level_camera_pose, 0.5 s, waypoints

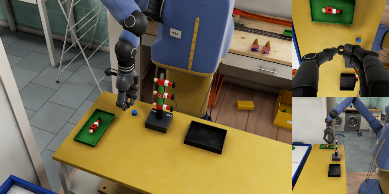R -66 879 941, -1 100 2, 36 -1 93, 17, tips 0 -20 177, 15 20 178, -15 19 178. Camera 1042, 1 67 74, 100 -2 0
R484720485499600502536499593017t500500500i500500500m500500500

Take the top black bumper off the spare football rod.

R481746485499600502536499593002t500510497i500491497m500495498
